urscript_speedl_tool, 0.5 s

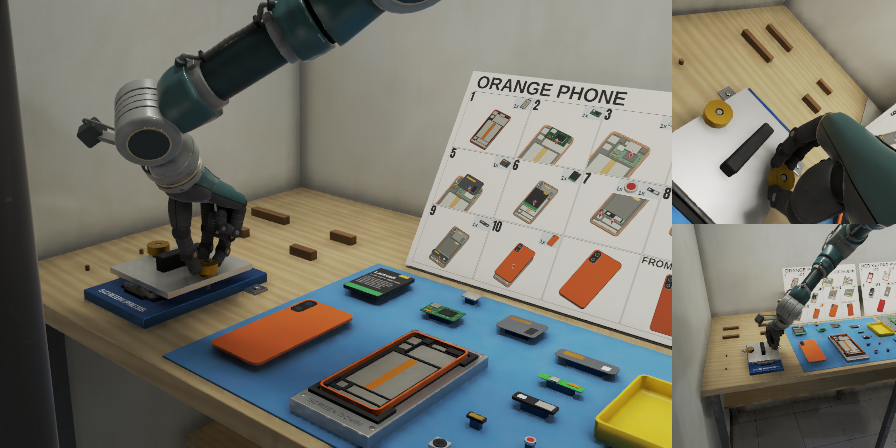R -166 355 919, -1 100 0, 46 0 89, 18, tips 14 32 123, 24 62 125, 7 68 125, -10 43 56, -22 42 51. Base. Camera 409, 0 31 95, 100 -1 0

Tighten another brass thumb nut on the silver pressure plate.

speedl(in_tool([0.000, 0.000, 0.000, 0.00, 0.00, 0.00]), a=5)
rq_move(246)
set_thumb([0.001, -0.002, 0.000])
set_index([0.000, 0.003, 0.002])
set_middle([0.000, 0.000, 0.000])
set_ring([0.000, 0.000, 0.000])
set_little([0.000, 0.000, 0.000])
set_base([0.000, 0.000, 0.000])
